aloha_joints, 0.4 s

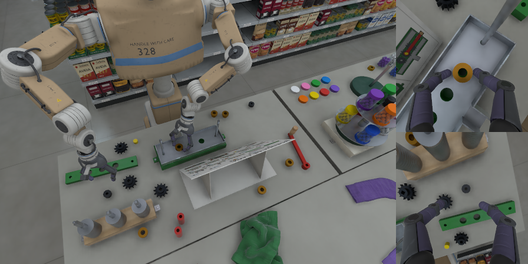R joints 107 37 -127 85 -60 5 -112, 486 -371 146, 18 -7 -98, -36 -93 0, 68, tips 0 -43 146, 0 42 147. L joints 85 -1 -119 88 -39 -21 -147, 403 -32 52, 29 -34 -89, -77 -63 -1, 42, tips 0 30 145, 0 -29 146. Torso joints 594. Base. Camera 882 -147 944, -50 22 -84, 35 94 3
[1.483, -0.018, -2.078, 1.529, -0.677, -0.363, -2.563, 0.33, 0.000, 0.030, 0.145, 0.000, -0.029, 0.146, 1.872, 0.646, -2.225, 1.475, -1.047, 0.088, -1.949, 0.54, 0.000, -0.043, 0.146, 0.000, 0.042, 0.147, 0.594, 0.000, 0.000, 0.000]

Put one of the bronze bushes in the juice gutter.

[1.527, -0.006, -2.045, 1.568, -0.716, -0.343, -2.528, 0.37, 0.000, 0.032, 0.146, 0.000, -0.030, 0.146, 1.872, 0.646, -2.225, 1.476, -1.047, 0.088, -1.949, 0.54, 0.000, -0.043, 0.146, 0.000, 0.042, 0.147, 0.594, 0.000, 0.000, 0.000]
